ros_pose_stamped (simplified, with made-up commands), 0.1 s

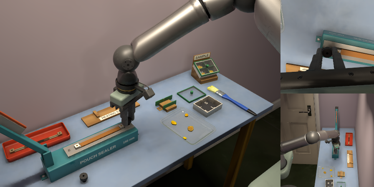R 545 236 82, 0 0 -100, -29 96 0, 22. Camera -42 614 685, 66 -48 -58, -58 -81 1
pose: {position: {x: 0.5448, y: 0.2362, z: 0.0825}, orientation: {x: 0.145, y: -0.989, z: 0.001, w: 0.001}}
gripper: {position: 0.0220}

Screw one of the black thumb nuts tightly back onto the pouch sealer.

pose: {position: {x: 0.5451, y: 0.2360, z: 0.0826}, orientation: {x: -0.049, y: -0.999, z: 0.001, w: 0.001}}
gripper: {position: 0.0110}
